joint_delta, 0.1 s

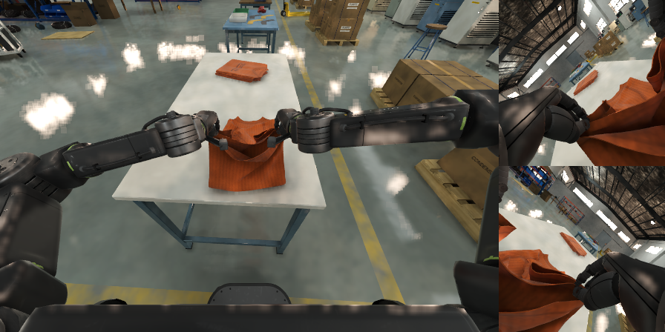R joints 112 42 -114 125 33 -66 96, 548 -93 1031, 40 6 -91, 91 12 40, 0, tips 15 40 102, 19 52 107, 1 49 106, -10 41 102, -23 43 92. L joints 75 46 -74 128 27 -81 73, 541 106 1029, 40 -4 -91, -91 9 -41, 0, tips 15 -42 101, 17 -52 106, 3 -46 105, -11 -42 103, -23 -43 92. Torso joints 693. Base. Head 0 50. Camera 134 0 1359, 64 0 -77, 0 -100 0

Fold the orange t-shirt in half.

R501501500504500497501501t503528482i497474488m502488494r500500500l500500500 L501501500504500497501500t503475483i499526488m501510495r500500500l500500500 B533498500
